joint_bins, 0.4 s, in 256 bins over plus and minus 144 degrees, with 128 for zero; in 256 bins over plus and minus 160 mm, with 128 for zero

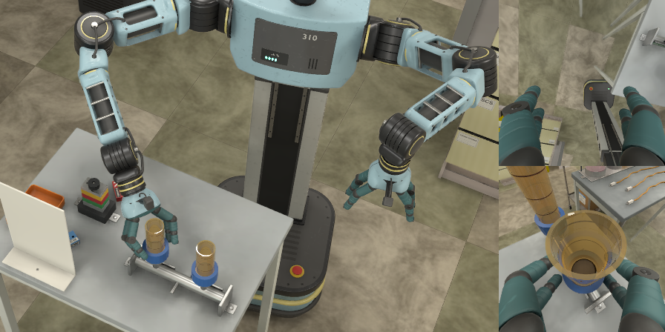R joints 93 59 -110 92 -72 29 -113, 610 -212 126, 50 50 -70, 70 -71 -1, 61, tips 18 -39 131, 19 39 132, -19 39 131, -19 -38 131. L joints 127 42 -114 79 -64 97 -56, 522 253 325, 0 0 -100, 0 -100 0, 112, tips 19 66 131, 19 -66 131, -19 -66 131, -19 66 131. Torso joints 748. Base. Camera 1599 89 1720, -62 -7 -78, -19 98 7

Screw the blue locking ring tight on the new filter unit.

124 119 135 108 138 150 101 119 128 132 128 128 124 127 128 124 128 128 132 128 128 128 128 128 128 128 128 255 128 128 128 128 128 128 128 128 128 128 128 128 128 128 128 128
